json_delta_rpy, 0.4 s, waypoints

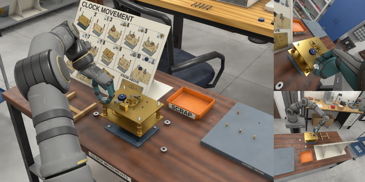R 412 289 119, 0 0 -100, 16 -99 0, 11, tips 13 27 104, 20 51 105, 5 50 105. Base. Camera -143 -296 702, 63 52 -57, 63 -78 -1

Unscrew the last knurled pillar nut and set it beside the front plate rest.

{"arm": {"position": {"x": -0.7, "y": 0.0, "z": 0.9}, "rotation": {"roll": 0.0, "pitch": 0.1, "yaw": 51.9}, "grip": 0.00, "thumb": {"thumb_x": 1.2, "thumb_y": 9.7, "thumb_z": -2.9}, "index": {"index_x": -1.0, "index_y": -6.1, "index_z": -2.0}, "middle": {"middle_x": 0.0, "middle_y": -4.0, "middle_z": -1.0}}, "base": {"forward": -0.1, "left": -0.1, "turn_left": 0.0}}
